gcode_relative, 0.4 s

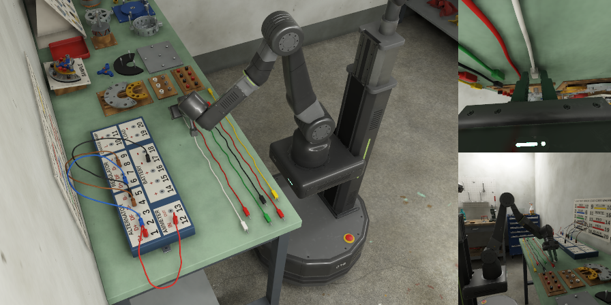R 485 -246 19, -1 -71 -71, 100 -1 0, 19. Base. Camera 826 958 1146, -27 -62 -74, -91 42 -1

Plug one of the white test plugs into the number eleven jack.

G91 G1 X0.0 Y0.0 Z-2.8 A0.0 B-0.2 C-0.3 S18.8
